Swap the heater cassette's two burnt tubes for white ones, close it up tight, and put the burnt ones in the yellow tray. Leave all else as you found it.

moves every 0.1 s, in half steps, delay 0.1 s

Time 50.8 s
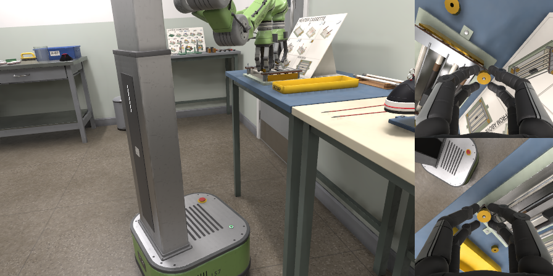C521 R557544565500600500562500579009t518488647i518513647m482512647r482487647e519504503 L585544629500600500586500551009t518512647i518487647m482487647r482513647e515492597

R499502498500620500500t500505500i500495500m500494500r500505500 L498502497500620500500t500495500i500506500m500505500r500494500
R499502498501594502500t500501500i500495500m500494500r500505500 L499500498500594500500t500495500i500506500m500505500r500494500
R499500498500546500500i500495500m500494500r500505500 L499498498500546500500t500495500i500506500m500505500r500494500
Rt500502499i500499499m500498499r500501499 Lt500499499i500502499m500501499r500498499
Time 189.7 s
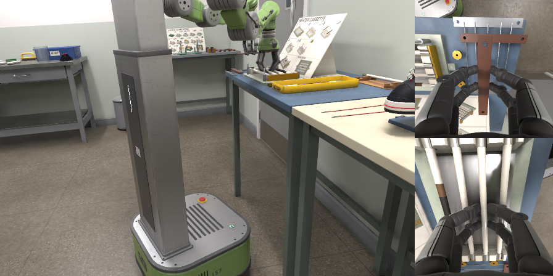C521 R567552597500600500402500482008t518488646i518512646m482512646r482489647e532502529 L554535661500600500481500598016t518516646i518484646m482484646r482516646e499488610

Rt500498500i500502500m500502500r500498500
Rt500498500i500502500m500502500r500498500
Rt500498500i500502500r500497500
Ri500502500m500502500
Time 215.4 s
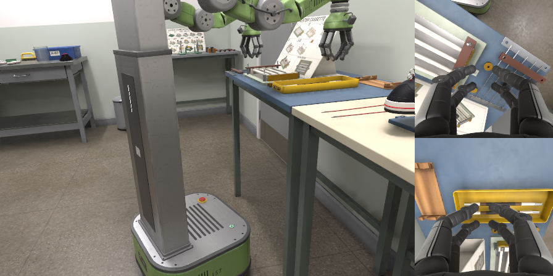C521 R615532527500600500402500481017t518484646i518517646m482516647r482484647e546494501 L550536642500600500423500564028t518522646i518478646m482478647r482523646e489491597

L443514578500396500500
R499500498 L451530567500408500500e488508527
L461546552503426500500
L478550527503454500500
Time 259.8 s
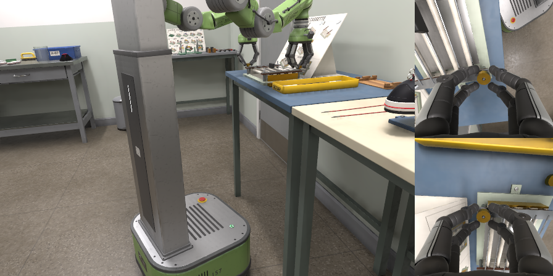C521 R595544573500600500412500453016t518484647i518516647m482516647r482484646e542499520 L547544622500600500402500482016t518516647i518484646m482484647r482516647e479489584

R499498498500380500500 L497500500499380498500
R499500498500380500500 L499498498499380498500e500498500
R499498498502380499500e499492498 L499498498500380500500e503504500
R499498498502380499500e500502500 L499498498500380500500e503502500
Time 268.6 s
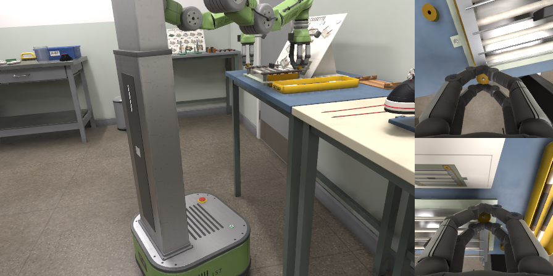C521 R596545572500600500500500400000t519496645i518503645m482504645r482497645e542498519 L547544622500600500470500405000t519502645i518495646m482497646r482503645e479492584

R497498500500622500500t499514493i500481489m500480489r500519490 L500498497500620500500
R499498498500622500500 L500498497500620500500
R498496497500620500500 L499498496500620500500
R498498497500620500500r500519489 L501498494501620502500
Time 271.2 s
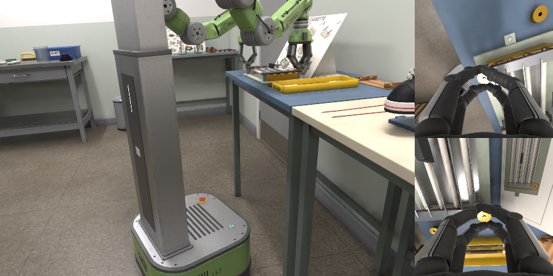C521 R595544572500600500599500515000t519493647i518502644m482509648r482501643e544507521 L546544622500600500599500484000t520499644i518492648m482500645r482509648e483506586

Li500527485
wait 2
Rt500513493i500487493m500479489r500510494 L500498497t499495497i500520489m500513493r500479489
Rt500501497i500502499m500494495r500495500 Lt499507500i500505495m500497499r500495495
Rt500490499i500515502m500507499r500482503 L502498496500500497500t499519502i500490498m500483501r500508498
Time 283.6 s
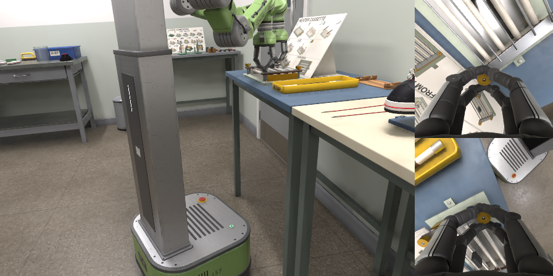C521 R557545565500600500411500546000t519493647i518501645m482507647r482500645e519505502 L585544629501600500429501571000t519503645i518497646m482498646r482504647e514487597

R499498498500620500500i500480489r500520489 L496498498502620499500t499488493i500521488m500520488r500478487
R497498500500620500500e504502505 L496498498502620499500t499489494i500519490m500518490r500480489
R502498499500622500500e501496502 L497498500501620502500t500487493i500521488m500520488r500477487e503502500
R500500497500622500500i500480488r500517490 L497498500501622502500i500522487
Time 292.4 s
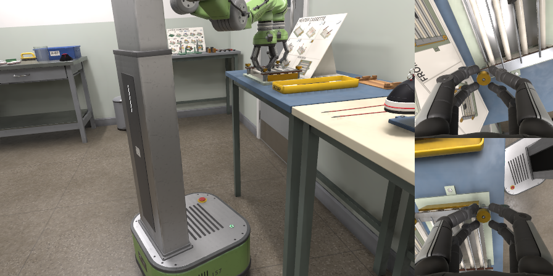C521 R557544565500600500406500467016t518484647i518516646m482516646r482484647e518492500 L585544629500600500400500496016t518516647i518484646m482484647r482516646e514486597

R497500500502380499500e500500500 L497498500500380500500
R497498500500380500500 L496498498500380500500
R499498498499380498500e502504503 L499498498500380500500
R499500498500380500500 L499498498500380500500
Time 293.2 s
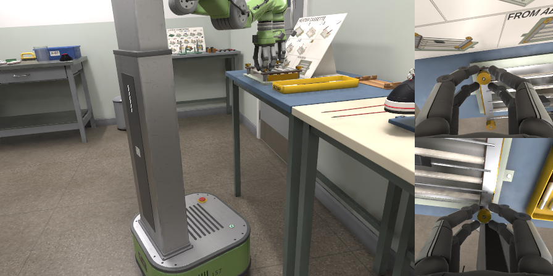C521 R557544565500600500553500415012t518487647i518515647m482515646r482486647e517491500 L585544629501600500525500403012t518514647i518485647m482486647r482515646e514479597

R499500498500380500500t500505500i500495500m500496500r500505500 L499500498499380498500t500495500i500505500m500505500r500495500
R499502498500390500500t500505500i500495500m500496500r500505500e501500502 L497502500500388500500t500495500i500505500m500505500r500495500e500490500
R499500498500430500500t500505500i500495500m500496500r500505500 L496500498500430500500t500495500i500505500m500505500r500495500
R497500500500474500500t500505500i500495500m500496500r500505500 L499498498500474500500t501500500i500505500m500505500r500495500
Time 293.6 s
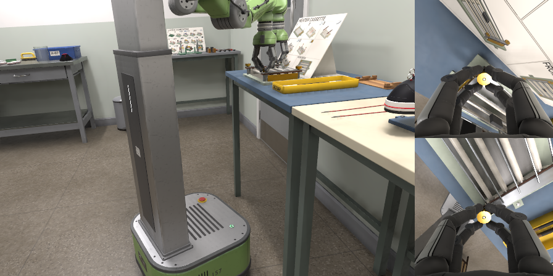C521 R557544565500600500596500473000t518493647i518509647m482510646r482492647e517491500 L585544629501600500584499446002t518509647i518491647m482491647r482509647e514477597

Ri500495500m500496500r500504500 Li500505500m500505500r500495500
Rm500495501r500500499 Lt500495498i500505498m500505498r500495498
R499498498500508500500i500498499m500497500r500502499 L498500497500510500500t500489496i500512494m500512494r500489494
R500500500500550500500t500507497i500489495m500492496r500510496 L499500498500550500500t499486494i500516491m500516491r500485491
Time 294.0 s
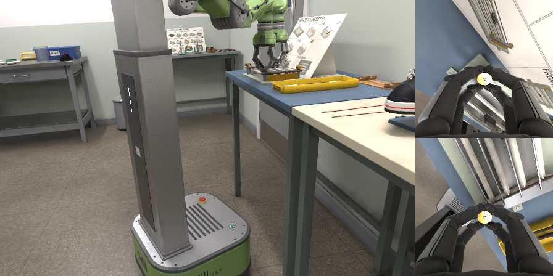C521 R557544565500600500596500473000t518494647i518508648m482508648r482493647e517491500 L585545629501600500584500446000t519507647i518494647m482494647r482506646e514477597

R499500498500596500500t500513493i500481490m500484490r500519491 L499498498500594500500i500516491m500516491r500485492
R499498498500616500500t500518491i500476487m500477487r500524487 L498498497502616499500t499487493i500518490m500518490r500482491
R499498498500620500500t500518490m500480489 L498498497502620499500t500486493i500520489m500520489r500480490
R499498498500620500500e502510503 L498496497502620499500t500488493i500519490m500518490r500482490e501520502
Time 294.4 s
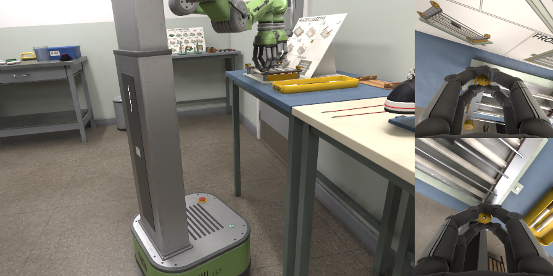C521 R557545565500600500549500413000t519496646i518503645m482506646r482499645e518495500 L585545629501600500521500402000t519503645i518496645m482497645r482503645e514479597

R499498498500620500500t499515491 L498496497500620500500
R499498498500620500500t499516491 L498496497500620500500i500520489m500519489
R499498498500620500500 L499498498502620499500t499488494
R498498497500620500500 L499498498502620499500
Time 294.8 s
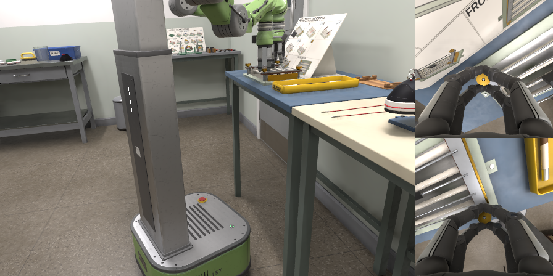C521 R557545566500600501463501407000t519496646i518503646m482507646r482500645e518499501 L585545629501600500437501422000t519502644i518495646m482497645r482504645e513483597

R496498498500620500500 L498496497501620502500
R497498500500620500500 L498498497501620502500
R497498500500620500500 L498498497502620499500
R496498498500620500500 L498496497502620499500r500481490
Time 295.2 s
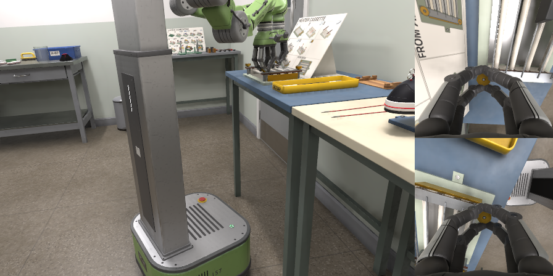C521 R558545565501600500404501471000t519496647i518503645m482507646r482500645e518503501 L585545629501600500400501500000t519501645i518495646m482498645r482504645e514485597

R497498500501620502500 L498496497500622500500
R497498500501620502500e505504506 L498498497501620502500i500522488r500480489
R497496500501620502500 L498498497503620500500
R497498500500620500500e504496505 L498498497502620499500
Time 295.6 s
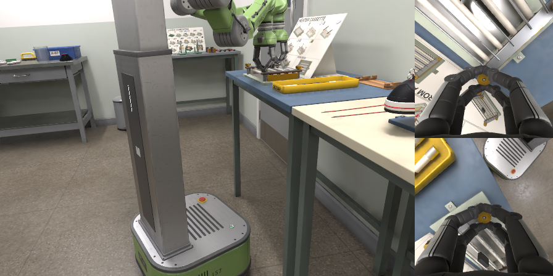C521 R557545565500600501417500556000t519495647i518503645m482507646r482500644e519506502 L585545629501600500438500578000t519501645i518495646m482498645r482505646e514487597

R497498500500620500500e502492503 L496498498500620500500
R497498500500620500500 L496498498500620500500
R497496500501620502500e502500503 L496498498502620499500
R497498500501620502500e501496502 L497498500502620499500e500504500
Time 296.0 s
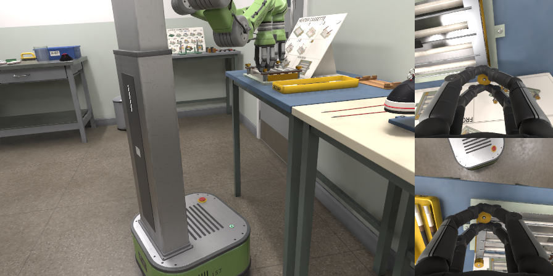C521 R557545565500600500492500600000t519495647i518503645m482506646r482500644e519505502 L585545629501600499522500598000t519502645i518495646m482499644r482506646e514490597

R497498500500620500500 L497498500503620500500
R497498500500620500500e502500503 L497498500503620500500
R498498501502618499500 L497498500502620499500
R498496501502620499500t500517491m500478488 L499498498500620500500
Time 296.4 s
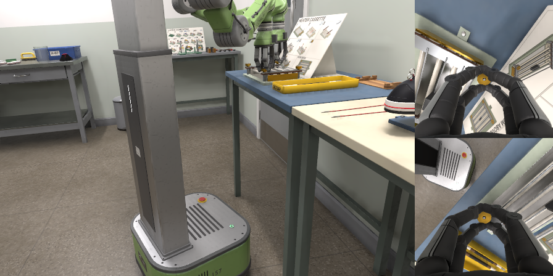C521 R557545565500600500573500569000t519495647i518503645m482507646r482500644e519506502 L585545629501600500590499544000t519502645i518495646m482499644r482506646e514491597

R498496501500612500500r500517490e505508506 L499498498500612500500
R498496501500570500500t500511494i500487493m500485492r500510494 L499496498502570499500t499494496i500514492m500510494r500485492
R498494501500518500500t500499497i500501498m500498497r500496499 L499494498502518499500t499506500i500500498m500496500r500499498
R500494500502456499500t500491499i500511501m500508500r500485502 L499494498500456500500t499513502i500490500m500486502r500509500
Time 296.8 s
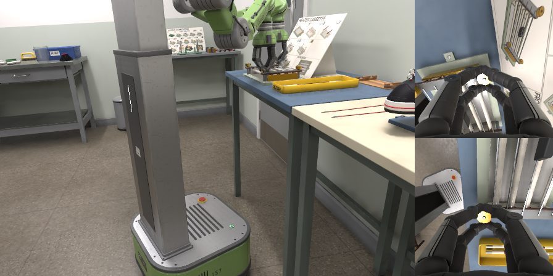C521 R557545565500600500597500524000t519493647i518504645m482506646r482499644e519507503 L585545629500600500600500494000t519502644i518496645m482498644r482505645e514492597

R497494500502406499500t500491500i500512501m500509501r500485502 L499494498499406498500t499515502i500487501m500486502r500511501e503498500
R497496500500382500500i500511502m500511502r500486502 L496494498499384498500t500513502i500487502m500486503r500512502
R497500500500378500500i500505501m500505501r500492501 L496498498498380501500t500505500i500491501m500493501r500505501
R499500498500380500500r500498500 L497500500498380501500t500500501i500498500m500498500
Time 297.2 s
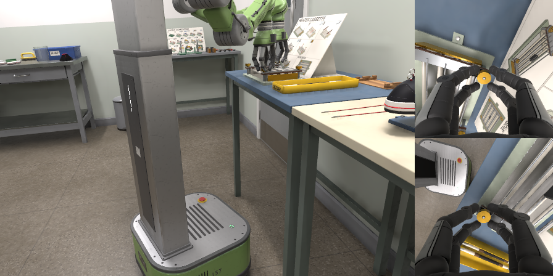C521 R557544566500600501552500585015t519484647i518516647m482516647r482483646e519504502 L585544629501600500576500566020t518518647i518482647m482483647r482516647e514491597

R500498497499380498500r500501500 L499500498500380500500t500498500i500501500m500501500
R500500497499380498500 L499500498500378500500e499496498
R497500500500380500500 L499498498500378500500i500502500
R497498500500380500500 L497496500499380498500
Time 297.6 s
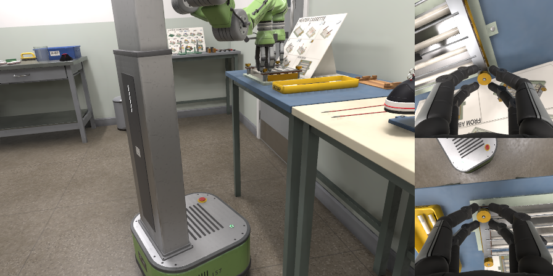C521 R557544566500600500466500594016t519484647i518516647m482516647r482484646e518500501 L585544629501600500496500600017t518516647i518483647m482484647r482516647e514489597

R499498498500380500500 L496498498497380500500
R499498498500380500500e498474497 L497498500497380500500e502492503
R499500498500380500500 L499498498500380500500
R499500498499380498500 L499498498500380500500
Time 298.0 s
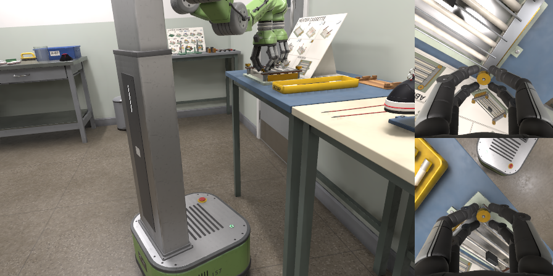C521 R557544566500600500405500532016t519484647i518516647m482516647r482484646e518495500 L585544629501600500419501559016t518516647i518484646m482484647r482516647e514487597

R499498498500380497500 L498500497498380501500
R496498498502382499500 L497498500499380498500
R499498498500380500500 L499498498499380498500
R499500498500380500500e502498503 L497498500500380500500
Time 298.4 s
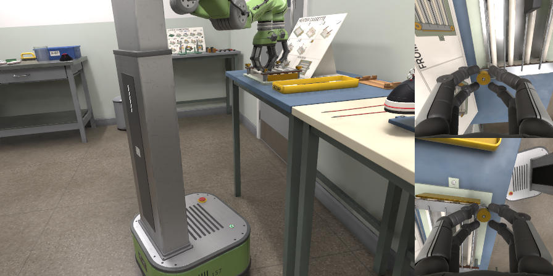C521 R557544565500600500416500446016t519484647i518516647m482516647r482484646e517491500 L585544629501600500403501474016t518516647i518484646m482484647r482516647e514485597

R499498498500380500500 L498498501500380500500
R499498498500380500500e501504502 L499500498499382498500e501490502
R499500498500380500500 L499498498499380498500
R499498498502380499500e501502502 L497498500498380501500
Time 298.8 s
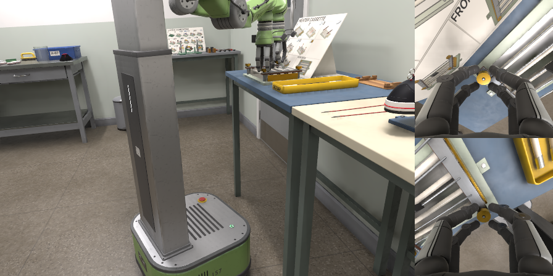C521 R557544565500600500489500401016t519484647i518516647m482516647r482484646e517491500 L585544629501600500460500408016t518516647i518484646m482484647r482516647e514482597

R497498500502380499500t500504500i500497500m500497500r500502500 L499496498498380501500t500497500i500502500m500503500r500497500
R497498500500380500500t500506500i500495500m500495500r500504500e501500502 L499498498500380500500t500495500i500505500m500505500r500495500e500488500
R499500498499380498500t500506500i500494500m500495500r500504500 L498498497500380500500t500495500m500505500r500495500
R499500498500382500500t500506500i500494500m500495500r500505500e501504502 L498500497500380500500t500495500i500505500m500505500r500495500
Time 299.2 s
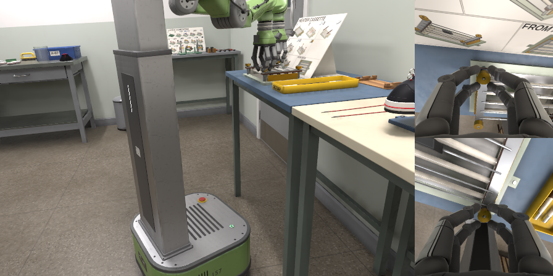C521 R557544566500600500571500429007t519489647i518512647m482513647r482487646e517491500 L585544629500600500546500411008t518512647i518487647m482488647r482513647e514478597

R499502498500390500500t500506500i500494500m500495500r500505500 L499500498500390500500t500495500i500505500m500505500r500495500
R499502498500430500500t500505500i500494500m500495500r500505500 L497502500500430500500t500495500i500505500m500505500r500495500
R499500498500474500500i500495500m500494500r500505500 Lt500495500i500505500m500505500r500495500
Rr500505500 Lt500499499i500501499m500502499r500498499
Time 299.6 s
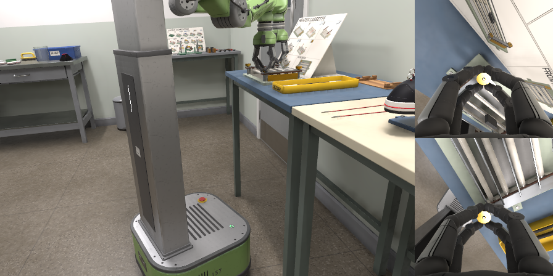C521 R557544565500600500597500475000t519494648i518507648m482508647r482492647e517490500 L585544629500600500585500447000t518507647i518492647m482492647r482508647e514476597

Rt500507497i500491496m500492497r500507497 L498498497500500500500t500493496i500509495m500510495r500491495
R497500500500500500500t500510495i500487494m500488494r500511495 Lt500487493i500517491m500518490r500483490
Rt499512494i500483492m500485492r500514493 L499498498t500484492i500521489m500522488r500479488
R497498500500508500500 L497498500500508500500i500520489
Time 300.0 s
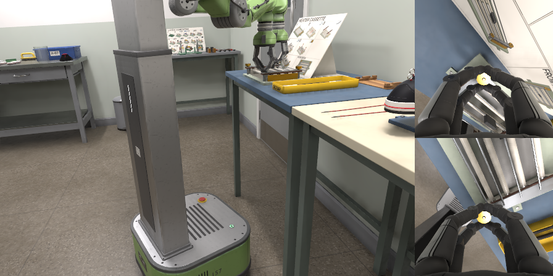C521 R557545565500600500597500475000t519495647i518506647m482504646r482495646e517490500 L585545629500600500585500447000t519506646i518495645m482494646r482505645e514476597

R497498500502550499500t500513493i500481490m500485492r500515492 L496496498502550499500t500488494i500517492m500518491r500483492
R497496500502594499500t500509495m500487493r500513493 L498496497502594499500t500490495i500513494m500514493r500486494
R497496500500616500500i500484491m500487493 L498498497500616500500t499491496i500512494m500513493r500487494
R498498501500620500500t499513493i500480489m500481490r500516491 L498498497500620500500t499490495i500515492m500516491r500484492
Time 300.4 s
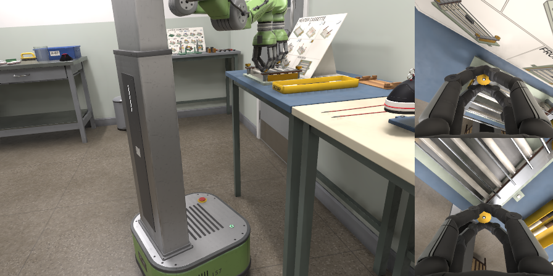C521 R557545565500600500568500426000t519497646i518504646m482504646r482498645e517493500 L585545629500600500543500410000t519502645i518496645m482497645r482503645e514478597

R499498498500620500500t499515492i500478487m500479488r500518490 L498498497500622500500t499489494i500518490m500518490r500482490
R499498498500620500500t499516492 L496498498500620500500t499488493i500519489m500519489r500481489
R499498498500622500500t499514492r500517490 L497498500502620499500i500520489
R497496500500622500500t499513493i500480488m500481489r500516491 L499498498502622499500
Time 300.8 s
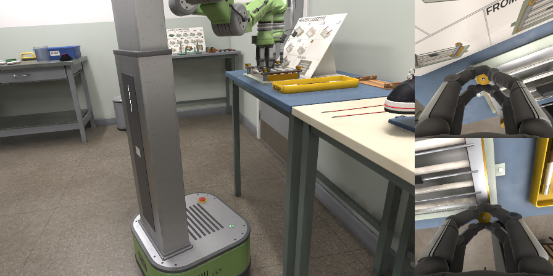C521 R557545565500600500484500401000t519498646i518504646m482504646r482498645e518498501 L585545629501600500456500410000t519502645i518496645m482497645r482503645e514481597

R497496500500620500500i500480489m500482490r500515492 L498498497500620500500
R499498498500620500500t499514492i500478487m500480488r500517490 L498496497500620500500
R497498500500620500500 L498496497500620500500
R497496500500620500500 L498498497502620499500
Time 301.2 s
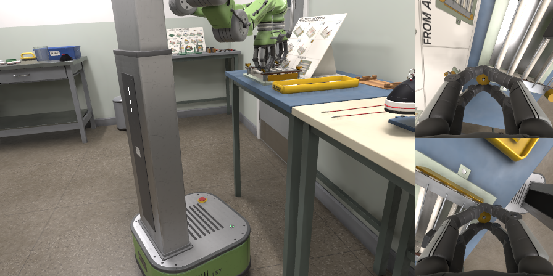C521 R557545565500600500413500450000t519498646i518504646m482504645r482498645e518502502 L585545629501600500402500478000t519502645i518495645m482497645r482503645e514484597

R497496500500620500500m500479488r500518490 L498498497502620499500
R497496500500620500500 L498498497503620500500
R497496500502618499500t499515492i500478487e502500503 L498498497501620502500
R497496500502620499500 L498496497501620502500
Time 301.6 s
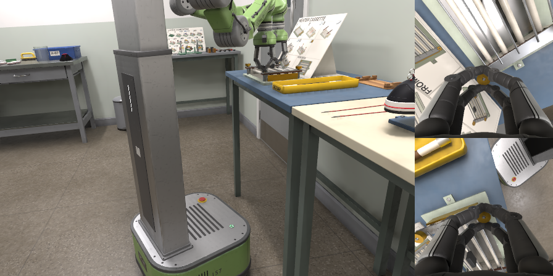C521 R557545565500600500407500536000t519497646i518504646m482503645r482497645e519505502 L585545629501600500422500562000t519502645i518496645m482498645r482504645e514486597

R499496498501620502500e502496503 L496498498502620499500
R499496498501620502500e502496503 L496496498502620499500
R497498500500620500500 L496496498500622500500
R497496500500620500500e502498503 L496496498501622502500m500518490
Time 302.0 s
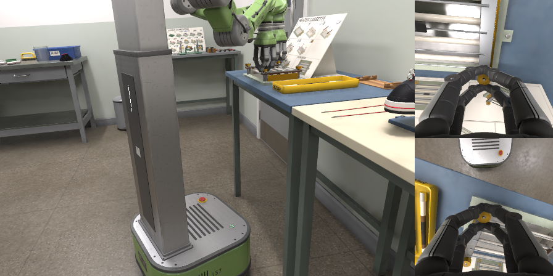C521 R557545565500600500470500595000t519497646i518504646m482503645r482497645e519506502 L585545629501600500500500600000t519502645i518496645m482498644r482504645e514488597

R497496500500620500500m500480489 L496498498502620499500
R497498500500620500500t499515492e501498502 L497498500502620499500
R497496500502622499500i500478488m500481489r500518490e500496500 L497496500502620499500
R496498498502620499500t499514493i500479489m500482490r500516491 L499496498502620499500
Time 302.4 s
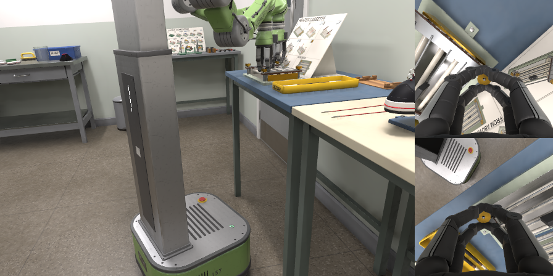C521 R557545565500600500556500583000t519497646i518504646m482503646r482497645e519505502 L585545629501600500578500563000t519502645i518496645m482499644r482505646e514490597

R497498500500620500500t499513493i500481489m500483490 L499498498502620499500
R497496500501612502500t499516492i500478487m500480488r500518490 L499496498502612499500t499489494m500517490
R497496500501570502500t499510494i500485491m500487492r500511493 L499496498500570500500t499494497i500513493m500510494r500486493
R497494500500518500500t499497499i500500497m500501498r500497499 L499494498500518500500t499505500i500499498m500496499r500500498
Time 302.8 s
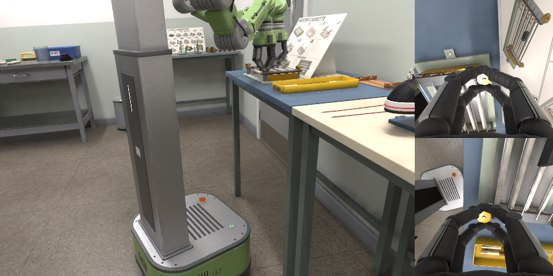C521 R557545565500600500597500523000t519497646i518504647m482504646r482498645e519508503 L585545629501600500600499494000t519502645i518496645m482499644r482505646e514491597

R497494500500454500500t499488501i500510500m500510501r500487502 L498494497500454500500t499513502i500490501m500487502r500510501
R497494500502404499500t499486501i500513501m500512501r500486502 L498494497500406500500t499514503i500487502m500486503r500512502
R497494500502384499500t500487501i500513501m500513502r500487502 L496494498500384500500t500513502i500486502m500486502r500513502
R497500500499380498500t500496500i500506501m500509501r500493501e498472497 L496498498500380500500t500505501i500490502m500493501r500506501e502502499
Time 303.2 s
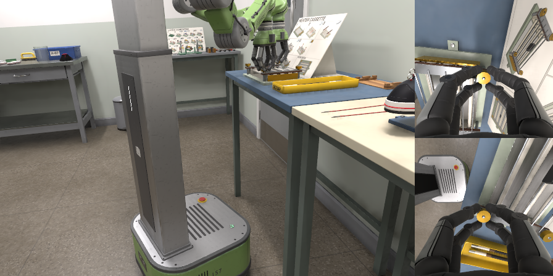C521 R557544566500600501570499571015t518484646i518515646m482514646r482485646e519506503 L585544629501600500588500548015t518516647i518485646m482485647r482514647e514490597

R499502498499380498500i500501500m500503500r500498500 L497500500500380500500t500501500i500498501m500498500r500502500
R499500498500380500500t500502500m500499500r500501500 L500500500499380498500t500498500i500501500m500501500
R500500497500380500500i500499500 L500500500497380500500i500503500r500499500
R499498498500380500500 L497498500498380501500
